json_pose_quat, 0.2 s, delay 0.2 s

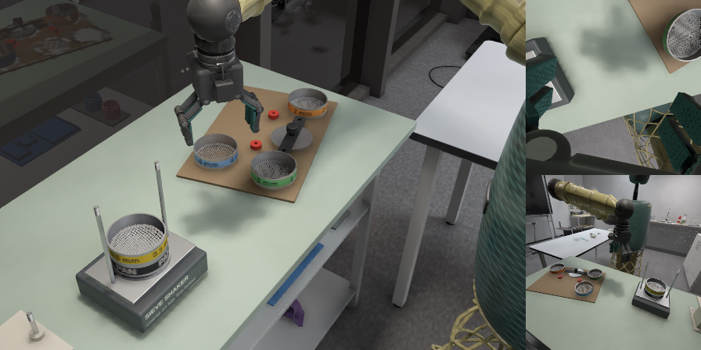R 678 -12 224, 0 0 -100, -75 -66 0, 112. Base. Camera 274 795 860, 28 -72 -64, -93 -37 1
{"arm": {"position": [0.678, -0.012, 0.224], "rotation": [0.001, 0.910, -0.414, 0.000], "gripper": 0.112}, "base": [0.000, 0.000, 0.000]}

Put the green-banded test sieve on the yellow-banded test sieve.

{"arm": {"position": [0.654, -0.092, 0.176], "rotation": [0.004, 0.910, -0.414, -0.002]}}
